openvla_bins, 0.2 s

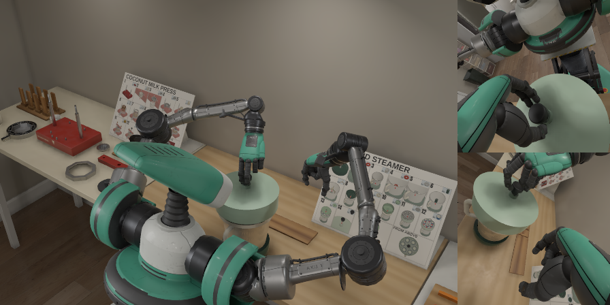R 257 102 1543, 2 85 53, -60 -41 68, 35, tips 15 12 125, 15 81 126, 6 44 74, -10 40 66, -21 39 60. L 56 72 1620, 2 84 54, 17 -54 83, 38, tips 16 -19 124, 24 -73 126, 6 -72 125, -10 -41 57, -22 -41 51. Base. Camera 1234, -2 -84 -54

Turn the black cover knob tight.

128 128 128 128 128 128 92 128 128 128 128 128 128 128 128 128 128 128 128 128 128 128 127 127 127 126 58 85 114 127 127 128 128 128 128 128 127 128 128 128 131 128 129 130 128 128 128
